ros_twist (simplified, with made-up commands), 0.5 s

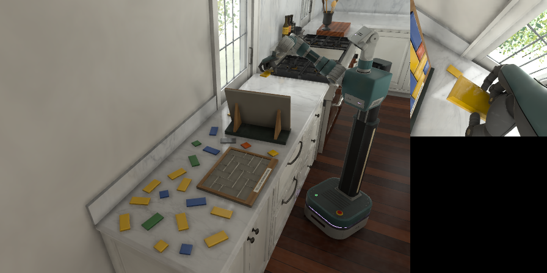R 486 -336 352, -4 0 -100, 33 -94 -1, 26, tips 16 19 107, 16 75 108, 6 45 63, -10 42 56, -22 41 51. Base. Camera 1672 1039 1110, -39 -74 -55, -86 50 -6

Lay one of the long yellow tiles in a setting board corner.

twist: {linear: {x: 0.008, y: 0.094, z: 0.172}, angular: {x: 0.00, y: 0.01, z: -0.41}}
gripper: {position: 0.010}
thumb: {thumb_x: 0.000, thumb_y: 0.000, thumb_z: 0.000}
index: {index_x: 0.000, index_y: 0.000, index_z: 0.000}
middle: {middle_x: 0.000, middle_y: 0.000, middle_z: 0.000}
ring: {ring_x: 0.000, ring_y: 0.000, ring_z: 0.000}
little: {little_x: 0.000, little_y: 0.000, little_z: 0.000}
cmd_vel: {linear: {x: 0.000, y: 0.000}, angular: {z: 0.000}}
